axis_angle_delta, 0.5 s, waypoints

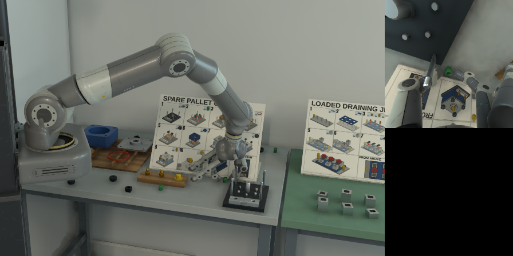R 676 140 776, 0 26 -97, -99 16 5, 28, tips 0 -27 176, 30 125 157, 0 24 178, -30 125 157. Base. Camera 10 -1425 1575, 30 89 -34, 95 -31 3

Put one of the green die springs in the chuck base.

position: 0.0 0.0 -0.1; rotation: -0.18 0.93 -0.32 0.2; gripper: 1.2; thumb: 0.0 0.8 0.0; index: 0.0 0.0 0.0; middle: 0.0 -0.9 0.0; ring: 0.0 0.0 0.0
base: 0.0 0.0 0.0
